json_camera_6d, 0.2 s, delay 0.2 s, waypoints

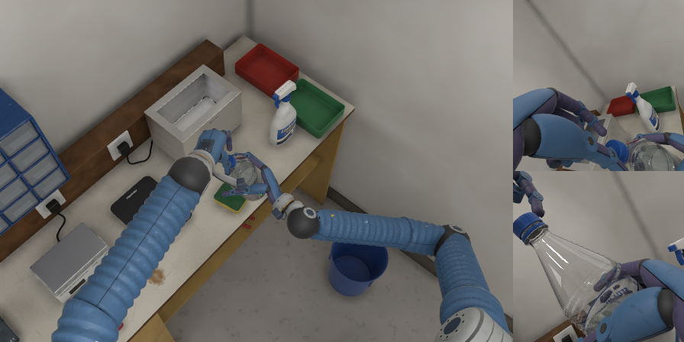R -74 20 1388, -97 -8 21, 12 -97 21, 80, tips 13 -3 146, 22 96 142, 5 88 143, -11 93 138. L -70 -30 1240, 20 24 95, -8 97 -23, 27, tips 16 -11 144, 15 -70 143, 6 -35 78, -9 -32 70. Camera 2272, 1 -51 -86
{"right": {"position": [-0.074, 0.020, 1.388], "rotation": [-0.190, -0.235, -0.953, 0.123, -0.969, 0.215], "gripper": 0.080, "thumb": [0.013, -0.003, 0.146], "index": [0.022, 0.096, 0.142], "middle": [0.005, 0.088, 0.143], "ring": [-0.011, 0.093, 0.138]}, "left": {"position": [-0.070, -0.030, 1.240], "rotation": [0.976, 0.028, -0.217, -0.080, 0.969, -0.233], "gripper": 0.027, "thumb": [0.016, -0.011, 0.144], "index": [0.015, -0.070, 0.143], "middle": [0.006, -0.035, 0.078], "ring": [-0.009, -0.032, 0.070]}}

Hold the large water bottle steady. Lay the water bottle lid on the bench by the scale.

{"right": {"position": [-0.073, 0.020, 1.385], "rotation": [-0.203, -0.225, -0.953, 0.119, -0.972, 0.204], "gripper": 0.065, "thumb": [0.014, 0.021, 0.149], "index": [0.022, 0.080, 0.143], "middle": [0.005, 0.078, 0.141], "ring": [-0.010, 0.088, 0.138]}, "left": {"position": [-0.068, -0.027, 1.250], "rotation": [0.974, 0.020, -0.226, -0.074, 0.969, -0.234], "gripper": 0.023, "thumb": [0.015, -0.012, 0.144], "index": [0.015, -0.068, 0.142], "middle": [0.006, -0.035, 0.080], "ring": [-0.009, -0.032, 0.070]}}
